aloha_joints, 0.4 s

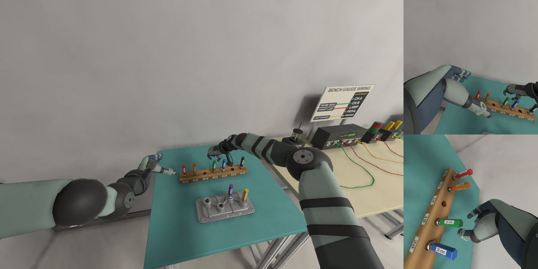R joints 112 26 44 63 20 -23 -97, 692 -192 130, 30 -18 -94, 50 87 0, 19, tips 13 17 104, 13 61 105, 6 37 62, -9 33 56. L joints 142 33 61 133 49 35 58, 504 39 313, 46 -74 -49, -86 -50 -5, 81, tips 13 10 103, 18 -89 104, 3 -89 105, -11 -90 102. Torso joints 737. Base. Camera 144 -17 643, 84 -16 -52, -18 -98 0
[2.480, 0.571, 1.068, 2.320, 0.863, 0.614, 1.007, 1.00, 0.013, 0.010, 0.103, 0.018, -0.089, 0.104, 0.003, -0.089, 0.105, -0.011, -0.090, 0.102, 1.956, 0.448, 0.774, 1.103, 0.348, -0.407, -1.698, 0.23, 0.013, 0.017, 0.104, 0.013, 0.061, 0.105, 0.006, 0.037, 0.062, -0.009, 0.033, 0.056, 0.737, 0.000, 0.000, 0.000]

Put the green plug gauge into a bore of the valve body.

[2.481, 0.572, 1.068, 2.321, 0.863, 0.614, 1.008, 1.00, 0.013, 0.010, 0.103, 0.018, -0.089, 0.104, 0.003, -0.089, 0.105, -0.011, -0.090, 0.102, 1.900, 0.448, 0.765, 1.103, 0.304, -0.368, -1.703, 0.14, 0.012, 0.022, 0.104, 0.012, 0.055, 0.105, 0.006, 0.037, 0.062, -0.009, 0.033, 0.056, 0.737, 0.000, 0.000, 0.000]
